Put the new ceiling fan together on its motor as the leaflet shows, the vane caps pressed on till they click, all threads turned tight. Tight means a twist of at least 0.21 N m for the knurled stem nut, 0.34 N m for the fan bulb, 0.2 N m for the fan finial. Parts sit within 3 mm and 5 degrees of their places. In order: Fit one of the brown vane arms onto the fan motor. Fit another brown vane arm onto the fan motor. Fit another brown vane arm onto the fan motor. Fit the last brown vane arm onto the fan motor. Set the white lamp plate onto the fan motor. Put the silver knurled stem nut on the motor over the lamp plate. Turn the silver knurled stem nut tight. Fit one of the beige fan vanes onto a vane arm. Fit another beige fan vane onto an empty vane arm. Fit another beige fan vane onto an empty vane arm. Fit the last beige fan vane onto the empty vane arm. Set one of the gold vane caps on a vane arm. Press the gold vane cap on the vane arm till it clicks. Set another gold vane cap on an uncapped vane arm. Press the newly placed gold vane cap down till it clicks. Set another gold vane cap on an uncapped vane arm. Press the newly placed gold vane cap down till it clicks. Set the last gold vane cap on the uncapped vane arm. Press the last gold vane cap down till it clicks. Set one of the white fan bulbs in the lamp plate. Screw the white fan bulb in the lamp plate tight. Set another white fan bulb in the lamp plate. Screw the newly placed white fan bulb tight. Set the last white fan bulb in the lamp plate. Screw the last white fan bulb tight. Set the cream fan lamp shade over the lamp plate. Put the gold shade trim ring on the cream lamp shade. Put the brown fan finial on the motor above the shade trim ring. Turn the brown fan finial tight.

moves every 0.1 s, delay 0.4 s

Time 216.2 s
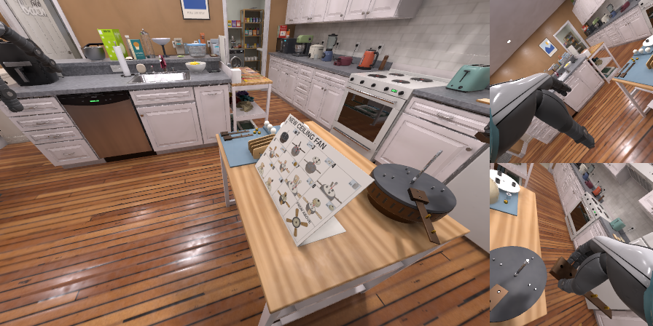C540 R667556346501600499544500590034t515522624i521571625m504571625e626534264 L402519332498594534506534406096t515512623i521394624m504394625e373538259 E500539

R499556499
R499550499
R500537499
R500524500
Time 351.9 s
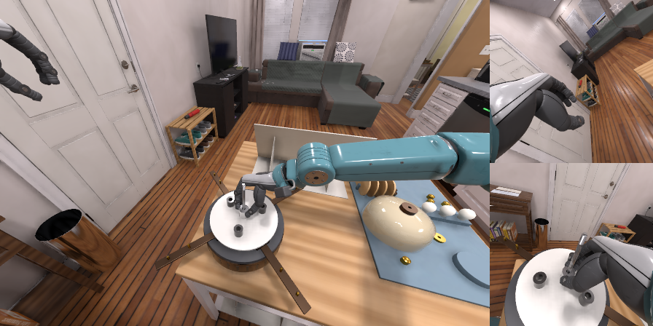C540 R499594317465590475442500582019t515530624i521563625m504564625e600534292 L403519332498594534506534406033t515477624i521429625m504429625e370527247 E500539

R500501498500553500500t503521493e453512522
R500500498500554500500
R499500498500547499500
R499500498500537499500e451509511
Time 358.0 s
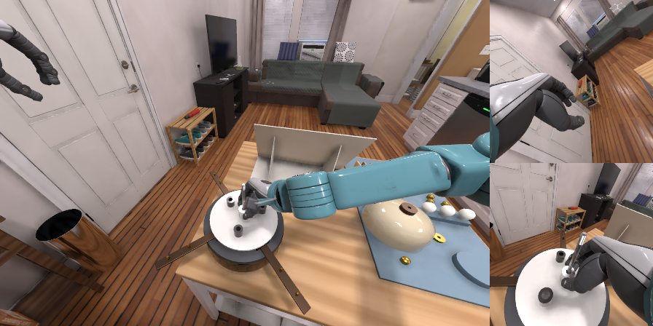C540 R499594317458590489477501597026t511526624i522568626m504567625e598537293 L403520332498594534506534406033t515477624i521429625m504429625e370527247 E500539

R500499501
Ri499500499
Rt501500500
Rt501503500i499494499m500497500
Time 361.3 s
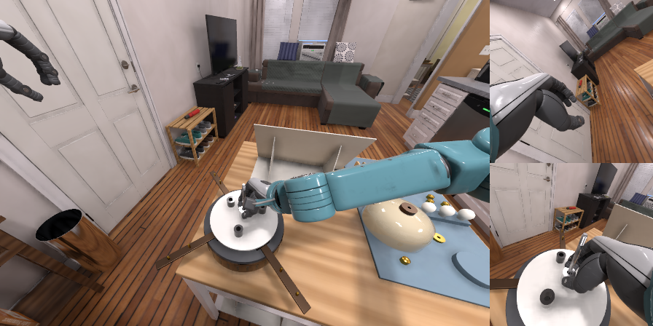C540 R499594317456590496492500600019t511530623i521562625m504565626e594537295 L403520332498594534506534406033t515477624i521429625m504429625e370527247 E500539

R503500500500505499500
R503500500500505500500
R503500500500505500500
R503500500500505500500t511527490
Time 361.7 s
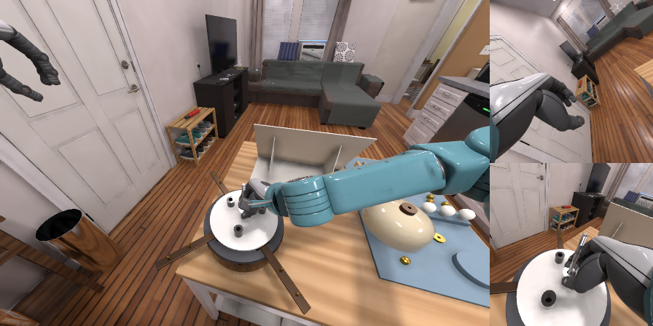C540 R499594317456590499498500600018t512530623i521561625m504565626e593537296 L403520332498594534506534406033t515477624i521429625m504429625e370527247 E500539

R501500500500499500500
hold
hold
hold
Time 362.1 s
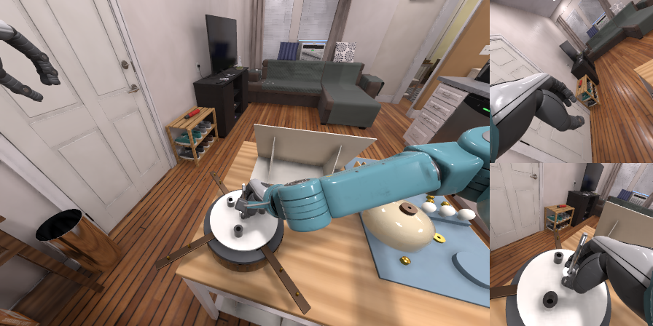C540 R499594317456590502503500600018t512530623i521562625m504565625e592538296 L403520332498594534506534406033t515477624i521429625m504429625e370527247 E500539

hold
R501500500500496500500t505514496i500492497m501493498
R501499500500492500500t499500500i500499500m500499500
R501499500499491500500t500499500i500501500m500501500
R500500500499492499500t499499500i499501500m500502500
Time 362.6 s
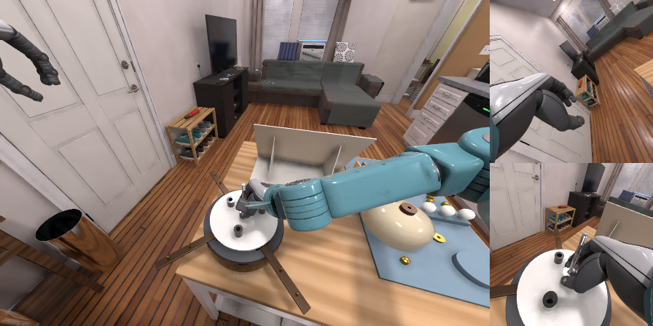C540 R499594317455589501501499600018t514530623i521561625m503564625e592538296 L403520332498594534506534406033t515477624i521429625m504429625e370527247 E500539

R500500500500494499500t500499500i500502500m500502500
R502499500500498500500t500498500i500502500m500503500
R507493500500502500500t500495500i500507500m500505500
R514486499500505500500t501495500i500507500e512489493
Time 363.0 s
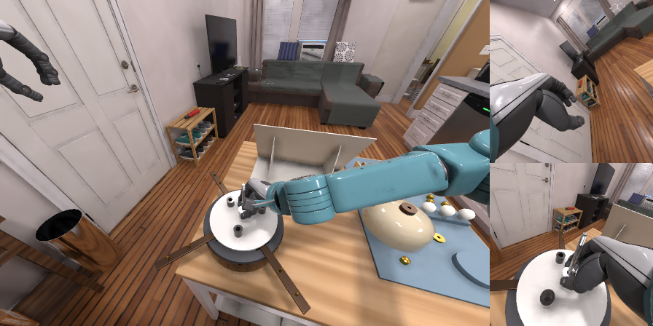C540 R499594317456590496489500599022t514527624i521563625m504566625e595537295 L403520332498594534506534406033t515477624i521429625m504429625e370527247 E500539

R525479499501505500500i500506500e520485486
R533476499503502500500t501499500i500502500e533484477
R534485501506489499500
R532498502508474498500i500499500
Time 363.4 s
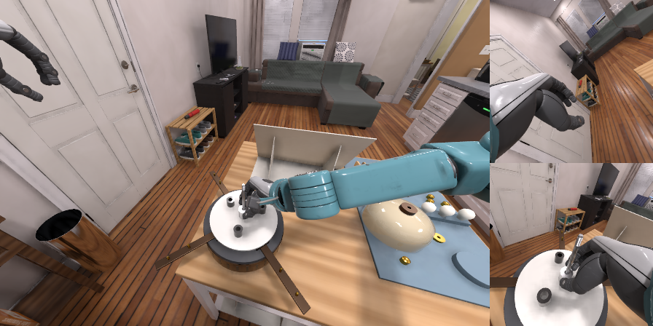C540 R501592317456590496490500599029t514525624i521568625m504570626e596537294 L403520332498594534506534406033t515477624i521429625m504429625e370527247 E500539

R531505503509468498500
R529505503510467499500e525490469
R523504503509472499500e513481480
R517502503507479499500
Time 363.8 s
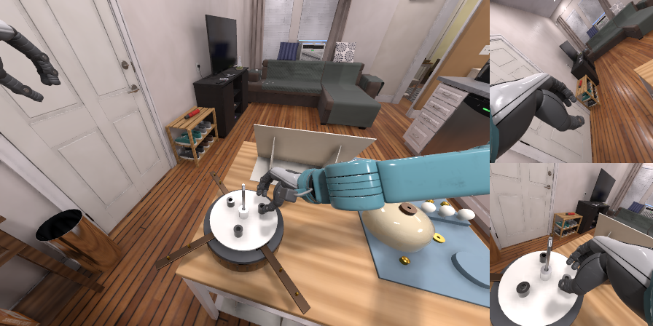C540 R516586317458591497475492597034t515522624i521572625m504571626e613532281 L403520332498594534506534406033t515477624i521429625m504429625e369527247 E500539

R515501503506484499500
R514502503505485499500
R515503503505483499500
R518504502507478498500e511536493
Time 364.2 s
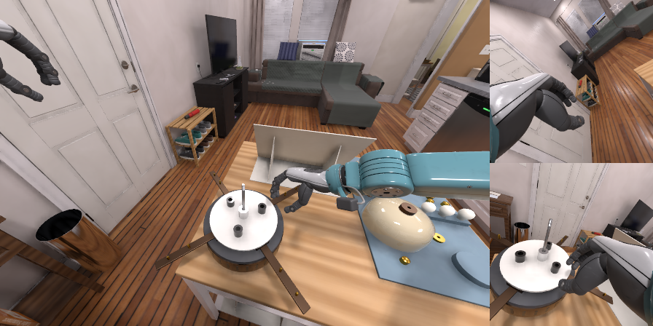C540 R525587318461592492442483580034t515522624i521571625m504571626e620528272 L403520332498594534506534406033t515477624i521429625m504429625e369527247 E500539

R522504501508475498500e508537494
R525504502509471499500
R528503502511467499500
R530505502512464498500
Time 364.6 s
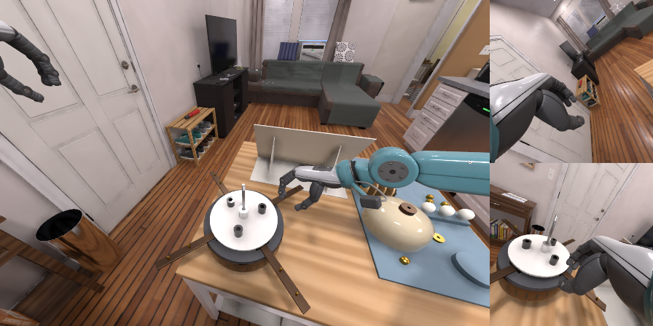C540 R532588320464593490425478562034t515522624i521571625m504571626e623530269 L403520332498594534506534406033t515477624i521429625m504429625e369527247 E500539

R531505504512463498500
R531506503511463498500e488502517
R531506503511464497500
R531505503512464497500
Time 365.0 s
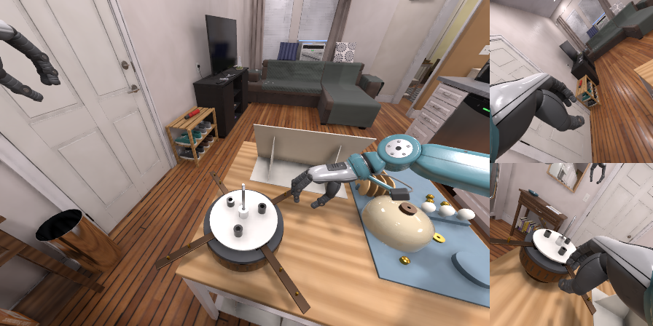C540 R545590321472595490405473514034t515522624i521571625m504571626e624543269 L403520332498594534506534406033t515477624i521429625m504429625e369527247 E500539

R531506503512464497500
R532506503512463497500
R532506503512463496500e487492514
R532506503512465496500e490489511
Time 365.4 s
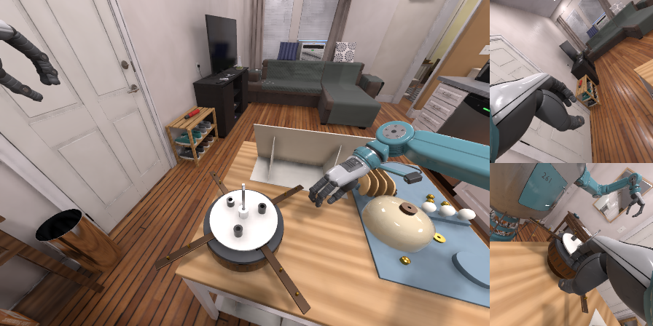C540 R557592322477597492409476466034t515522624i521571625m504571626e620544274 L403520332498594534506534406033t515477624i521429625m504429625e370527247 E500539

R531505503511466496500e492491508
R526504503509471497500
R519503502507479497500
R511502501505488498500
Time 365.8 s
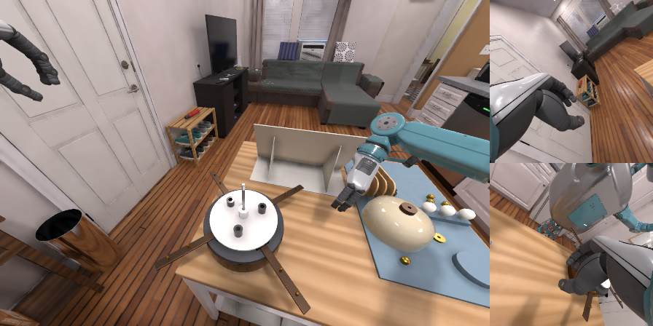C540 R572595324482598500444490418034t515522624i521571625m504571626e614543281 L403520332498594534506534406033t515477624i521429625m504429625e370527247 E500539

R505501501502495499500
hold
R500500500500500499500
hold
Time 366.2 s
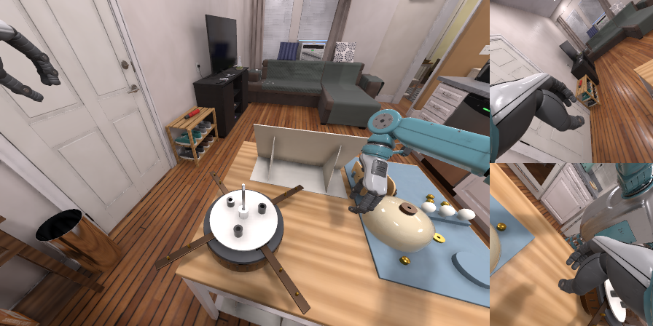C540 R581596325484599505473500404034t515522624i521571625m504571626e613542282 L403520332498594534506534406033t515477624i521429625m504429625e369527247 E500539

R500500500
B499499500
B497495501
B495490503
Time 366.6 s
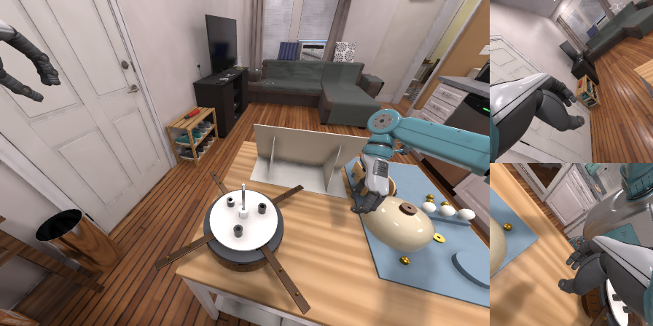C540 R581596325485599505474501403034t515522624i521571625m504571626e613542282 L403520332498594534506534406033t515477624i521429625m504429625e369527247 E500539

B492484504
B489479505
B486474506
B484469507
B482464508
